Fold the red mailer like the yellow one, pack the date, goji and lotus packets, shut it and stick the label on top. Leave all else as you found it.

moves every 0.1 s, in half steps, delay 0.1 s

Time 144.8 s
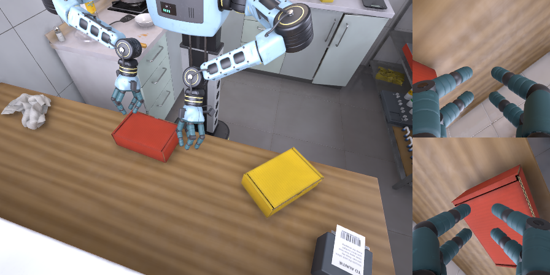C551 R422651405481593468582533547024t519480631i519520631m481520631r481480631e372574463 L492652365487575435548448430021t519520630i519482629m481483630r481518629e569575409

R461496484520588470500 L673492485447560464500e661534659
R459496483521588468500 L674490483445560463500
R458496484521586468500 L674490483445562463500
R459496483519584469500 L671490483447560464500
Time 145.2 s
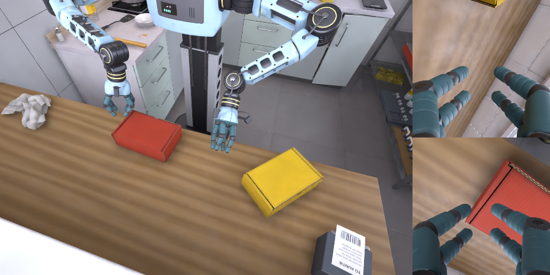C551 R416650403487598487599514505024t519480631i519520631m481520631r481480631e372577463 L518651361475557422514422439030t519523631i519477631m481477631r481522631e593578435

R464498486515572474500 L650496492457554467500
R471498490512558479500 L619500497467542473500e526488576
R481500496507536488500 L573504502481526481500
L536502503490514489500
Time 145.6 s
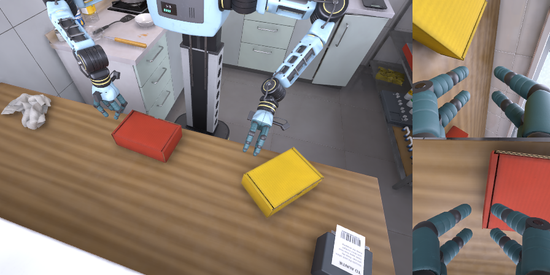C551 R411650401498600499594501467024t519480631i519520631m481520631r481480631e371579464 L541649358461543419485410459030t519523631i519477631m481477631r481522631e599576450

hold
hold
hold
hold
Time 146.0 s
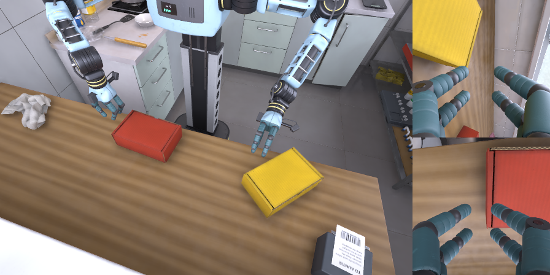C551 R411650400500600500592500462024t519480631i519520631m481520631r481480631e371579464 L544650359459542419481409462030t519523631i519477631m481477631r481522631e599576451

R499498502
hold
R497498501
L496498502
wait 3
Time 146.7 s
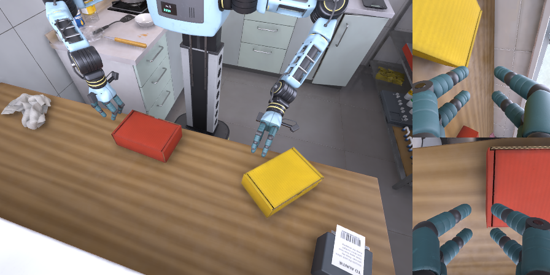C551 R410650400500600500593500462024t519480631i519520631m481520631r481480631e371579464 L544650359459542419481409463030t519523631i519477631m481477631r481522631e599576451

hold
B500506500
B500516500
B500529499
B499540499
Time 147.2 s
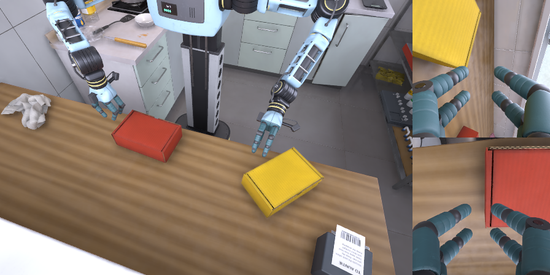C551 R413650399500600500593500462024t519480631i519520631m481520631r481480631e377579462 L546649358459542419480409463030t519523631i519477631m481477631r481522631e605576449

B499549499
B499555499
B499559498
B499561498
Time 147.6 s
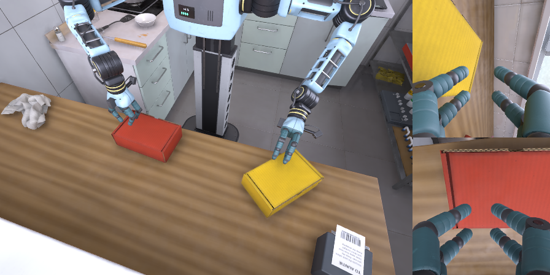C551 R433650392500600500592500462024t519480631i519520631m481520631r481480631e397579455 L566650350458542419481409463030t519523631i519477631m481477631r481522631e625576441

R498500503 B499559499
B499555499
B499549499
B500540499
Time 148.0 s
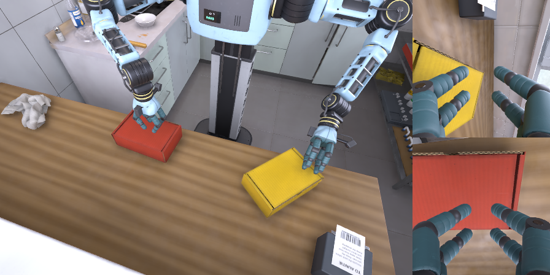C551 R456650384499600500592500461024t519480631i519520631m481520631r481480631e419579448 L589650341458542420481409463030t519523631i519477631m481477631r481522631e647576432

B500530500
B500518500
hold
hold
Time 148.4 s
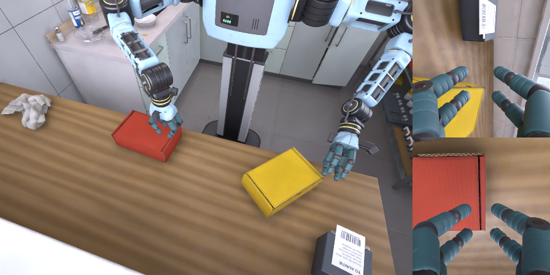C551 R466650380499600500592500461024t519480631i519520631m481520631r481480631e427579445 L599650337458542420480409463030t519523631i519477631m481477631r481522631e655576429

hold
hold
L504500500
hold
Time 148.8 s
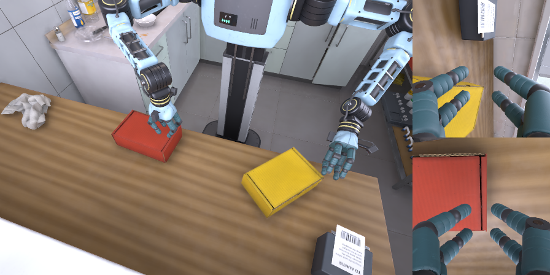C551 R465650380500600500592500461024t519480631i519520631m481520631r481480631e427579445 L598649337458542420480409463030t519523631i519477631m481477631r481522631e655576429

hold
hold
hold
hold
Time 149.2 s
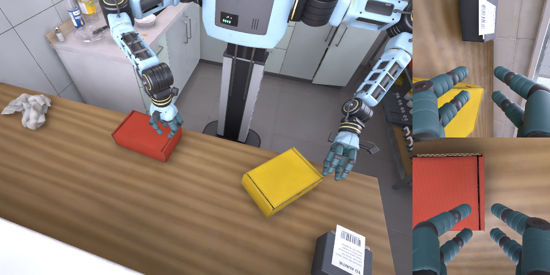C551 R465650380500600500592500461024t519480631i519520631m481520631r481480631e427579445 L598649337458542420480409463030t519523631i519477631m481477631r481522631e655576429

hold
L507500474
L512500442
L519500406
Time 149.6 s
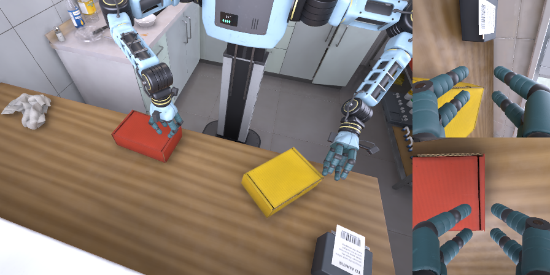C551 R465650380500600500592500461024t519480631i519520631m481520631r481480631e427579445 L599650335458542420480409463030t519523631i519477631m481477631r481522631e654577427

L525506384
L536524382
L545542394
L547554426
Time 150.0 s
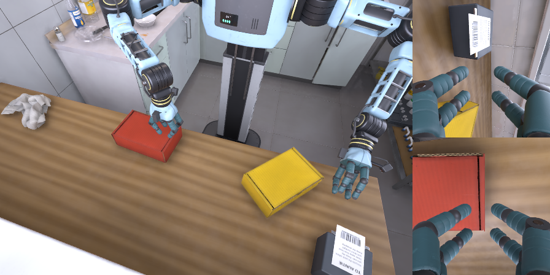C551 R465650380500600500592500461024t519480631i519520631m481520631r481480631e427579445 L603652317457542420480409463030t519523631i519477631m481477631r481522631e648578413

L540556456
L527540481
hold
hold
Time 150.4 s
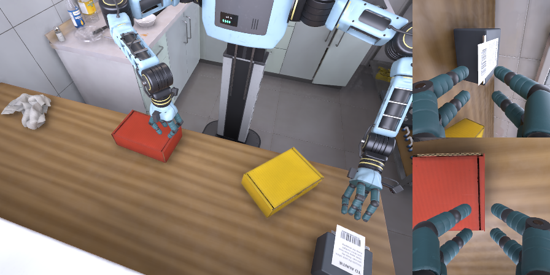C551 R465650380500600500592500461024t519480631i519520631m481520631r481480631e427579445 L609660309457542420481409463030t519523631i519477631m481477631r481522631e643581405

hold
hold
L487510478t500497500i500503500m500503500r500498500
L476520455t500497499i500505499m500506499r500495499
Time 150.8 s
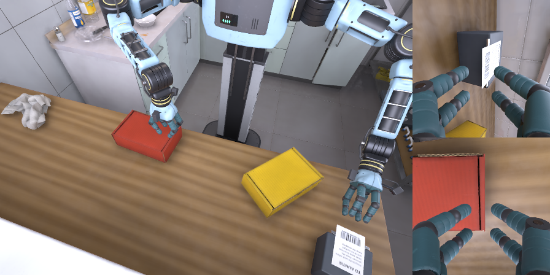C551 R465650380500600500592500461024t519480631i519520631m481520631r481480631e427579445 L609661309458542420480409463030t519523631i519477631m481477631r481522631e643582404

L469524442t500497500i500503500m500502500r500498500
L469518447t500496500i500506499m500506499r500494499
L479508464t500501500i500499500m500500501r500501500
Lt500501501i500499501m500499501r500501501
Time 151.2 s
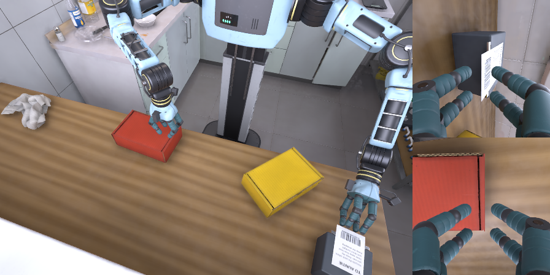C551 R465650380500600500592500461024t519480631i519520631m481520631r481480631e427579445 L605665301458542420480409463020t519519631i519482630m481482631r481518630e635585397

hold
Lm500498500
hold
hold
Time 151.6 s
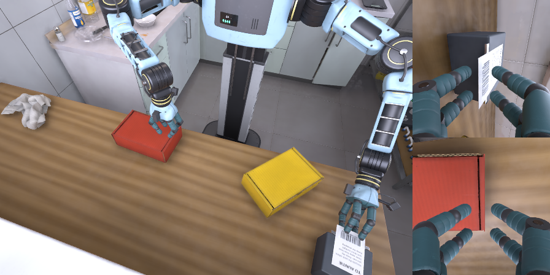C551 R465650380500600500592500461024t519480631i519520631m481520631r481480631e427579445 L605665299458542420480409463024t519520632i519480631m481480631r481520631e634586396

L497498498t500494500i500505500m500506500r500495500
L495498497m500505500
Lt500494500i500506500m500506500r500494500
Lt500494500i500506500m500506500r500494500
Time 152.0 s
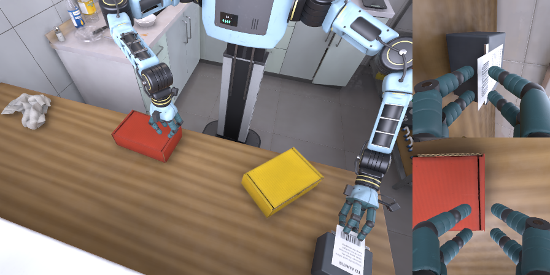C551 R465650380500600500592500461024t519480631i519520631m481520631r481480631e427579445 L604665298458542420480409463014t519515632i519485631m481485631r481515631e633586396

Lt500494500i500505500m500506500r500494500
L499498502t500494500i500506500m500506500r500494500
Lt500494500i500506500m500506500r500494500
Li500506500m500506500r500494500
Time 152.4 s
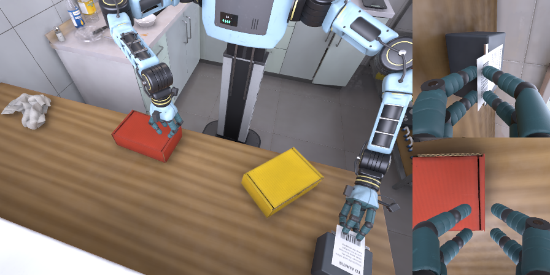C551 R465650380500600500592500461024t519480631i519520631m481520631r481480631e427579445 L604665298458542420480409463001t519508632i519491631m481491631r481509631e633586395

Lt500497499i500502499m500502499r500498499
Lt500494496i500507496m500507496r500493496
Lt500491495i500511494m500511494r500489494
Lt500491495i500513493m500513493r500488493
